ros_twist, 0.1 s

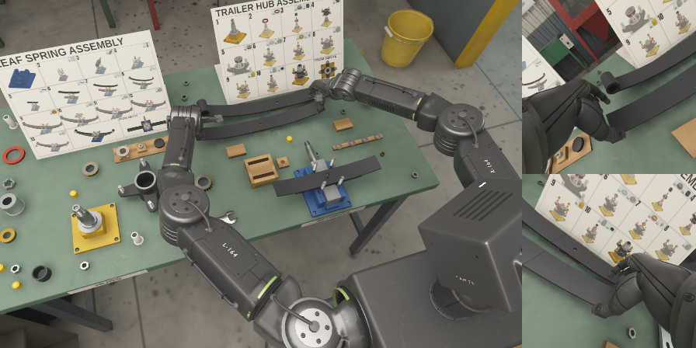R 719 -95 62, -1 14 -99, 100 0 -1, 38, tips 13 5 105, 13 74 106, 6 36 62, -8 34 56, -18 33 50. L 717 274 74, 0 -14 -99, -100 0 0, 35, tips 13 -7 105, 13 -72 105, 6 -37 62, -8 -34 55, -18 -33 50. Base. Camera 41 324 988, 45 -17 -88, -30 -95 3

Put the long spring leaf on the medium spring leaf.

right_twist: {linear: {x: 0.000, y: 0.000, z: 0.000}, angular: {x: 0.00, y: 0.00, z: 0.00}}
right_gripper: {position: 0.038}
right_thumb: {thumb_x: 0.000, thumb_y: 0.000, thumb_z: 0.000}
right_index: {index_x: 0.000, index_y: 0.000, index_z: 0.000}
right_middle: {middle_x: 0.000, middle_y: 0.000, middle_z: 0.000}
right_ring: {ring_x: 0.000, ring_y: 0.000, ring_z: 0.000}
right_little: {little_x: 0.000, little_y: 0.000, little_z: 0.000}
left_twist: {linear: {x: -0.002, y: 0.000, z: -0.007}, angular: {x: 0.00, y: 0.00, z: 0.00}}
left_gripper: {position: 0.035}
left_thumb: {thumb_x: 0.000, thumb_y: 0.000, thumb_z: 0.000}
left_index: {index_x: 0.000, index_y: 0.000, index_z: 0.000}
left_middle: {middle_x: 0.000, middle_y: 0.000, middle_z: 0.000}
left_ring: {ring_x: 0.000, ring_y: 0.000, ring_z: 0.000}
left_little: {little_x: 0.000, little_y: 0.000, little_z: 0.000}
cmd_vel: {linear: {x: 0.000, y: 0.000}, angular: {z: 0.00}}
